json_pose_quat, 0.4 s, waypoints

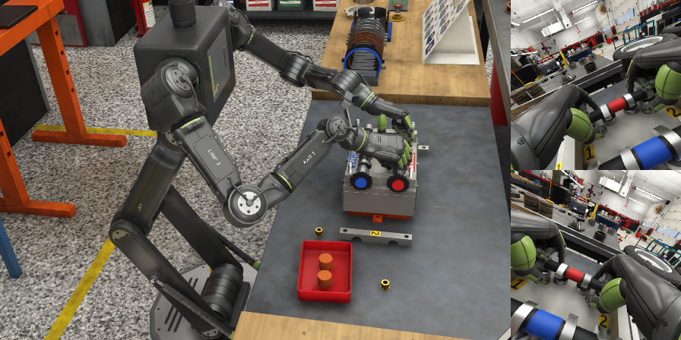R 566 -47 125, 31 30 -90, 95 -1 33, 19, tips 15 22 124, 16 71 125, 7 42 74, -10 40 65, -21 39 59. L 569 49 124, 31 -33 -89, -94 3 -34, 21, tips 15 -21 125, 15 -71 125, 6 -43 71, -10 -40 64, -21 -39 59. Base. Camera 560 -1371 1026, -23 79 -57, 97 22 -7
{"right": {"position": [0.566, -0.047, 0.125], "rotation": [0.008, 0.674, 0.704, 0.223], "gripper": 0.019, "thumb": [0.015, 0.022, 0.124], "index": [0.016, 0.071, 0.125], "middle": [0.007, 0.042, 0.074], "ring": [-0.010, 0.040, 0.065], "little": [-0.021, 0.039, 0.059]}, "left": {"position": [0.569, 0.049, 0.124], "rotation": [0.002, -0.657, 0.718, -0.232], "gripper": 0.021, "thumb": [0.015, -0.021, 0.125], "index": [0.015, -0.071, 0.125], "middle": [0.006, -0.043, 0.071], "ring": [-0.010, -0.040, 0.064], "little": [-0.021, -0.039, 0.059]}, "base": [0.000, 0.000, 0.000]}

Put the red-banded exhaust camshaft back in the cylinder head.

{"right": {"position": [0.565, -0.066, 0.187], "rotation": [0.006, 0.620, 0.759, 0.201], "thumb": [0.015, 0.023, 0.125], "index": [0.015, 0.071, 0.125], "middle": [0.006, 0.044, 0.076]}, "left": {"position": [0.571, 0.064, 0.182], "rotation": [-0.001, -0.602, 0.770, -0.210], "gripper": 0.018, "thumb": [0.015, -0.025, 0.124], "index": [0.015, -0.069, 0.125], "middle": [0.006, -0.044, 0.075], "ring": [-0.010, -0.040, 0.066], "little": [-0.021, -0.039, 0.060]}}
